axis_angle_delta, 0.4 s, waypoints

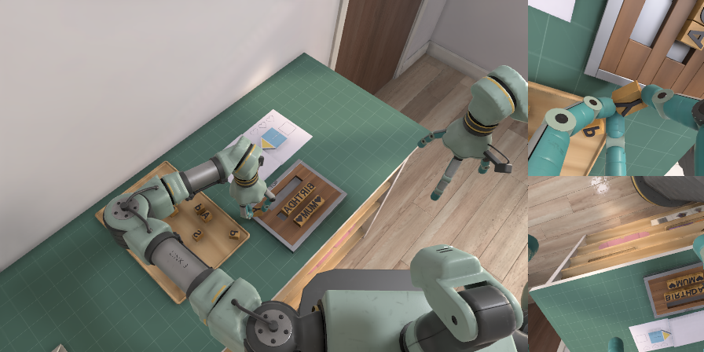R 423 -180 307, 0 0 -100, 0 100 0, 142, tips 0 -82 147, 71 41 147, -71 41 147. L 434 268 72, -6 -7 -100, 18 -98 6, 19, tips 0 34 147, 7 -5 147, -7 -5 148. Base. Camera -81 235 1046, 54 0 -84, 1 -100 1

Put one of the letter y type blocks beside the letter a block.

right position: 0.0 0.0 0.0; rotation: 0.73 -0.68 -0.05 0.1
left position: 1.8 -6.4 -1.0; rotation: -0.09 -0.05 -0.99 43.8; gripper: 0.4; thumb: 0.0 -1.0 -0.3; index: -0.2 0.6 -0.2; middle: 0.2 0.6 -0.2
base: 0.0 0.0 0.0
